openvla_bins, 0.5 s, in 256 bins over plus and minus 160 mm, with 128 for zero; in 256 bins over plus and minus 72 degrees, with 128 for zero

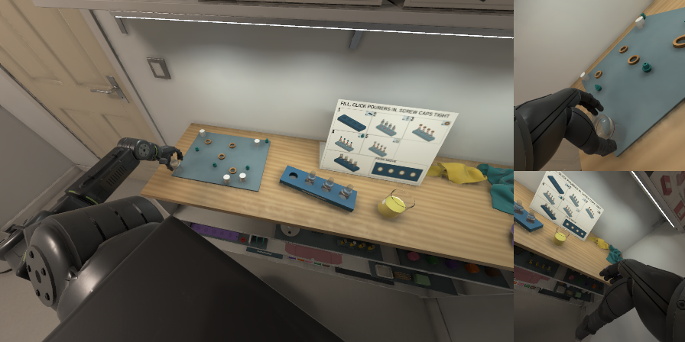R 541 273 165, 0 62 78, 53 -66 53, 81, tips 13 -10 103, 18 89 104, 3 90 105, -11 90 102, -24 88 86. L -350 -33 740, 0 62 79, -26 76 -59, 50, tips 13 -8 104, 20 -70 105, 5 -71 105, -8 -34 55, -18 -32 50. Base. Head 32 52. Camera 1473, 0 -62 -78

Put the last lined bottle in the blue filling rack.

128 128 128 128 128 128 255 128 128 128 128 128 128 128 128 128 128 128 128 128 128 128 128 128 128 128 128 128 126 128 124 128 128 132 128 128 133 128 128 128 128 128 128 128 128 128 128 128 128
